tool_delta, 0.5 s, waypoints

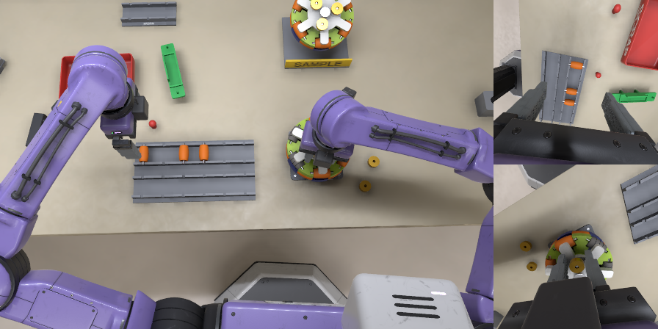R 151 867 274, 0 100 0, -97 0 24, 32. L -219 788 307, 0 100 0, -3 0 100, 94. Base. Camera 963, 0 96 29, 100 0 0

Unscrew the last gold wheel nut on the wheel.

R497507499500500590489 L499500500501500500500 B500500500
